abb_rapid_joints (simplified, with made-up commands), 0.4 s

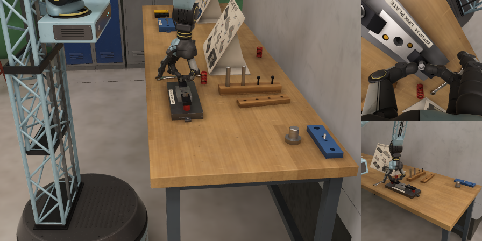R joints 29 49 35 135 105 -24 113, 480 38 72, -6 4 -100, -76 65 8, 14, tips 0 -21 157, 30 95 176, 0 17 160, -30 95 176. Torso joints 678. Base. Camera 517 -1674 775, -2 88 -47, 100 2 -1
MoveAbsJ [28.5,48.6,35.2,134.7,104.7,-24.1,112.5], v10, fine, tool0;
g_MoveTo 14.0;
Set_thumb [0.0,-20.6,157.5];
Set_index [30.3,94.8,175.9];
Set_middle [0.0,16.8,159.5];
Set_ring [-30.3,94.8,176.5];
Set_torso [678.4];
Set_base [0.0,0.0,0.0];

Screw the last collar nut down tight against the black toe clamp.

MoveAbsJ [31.6,51.4,40.6,134.0,102.2,-31.6,74.4], v60, fine, tool0;
g_MoveTo 25.7;
Set_thumb [0.0,-24.3,157.5];
Set_index [30.3,114.8,164.9];
Set_middle [0.0,22.8,159.5];
Set_ring [-30.3,119.5,161.7];
Set_torso [676.8];
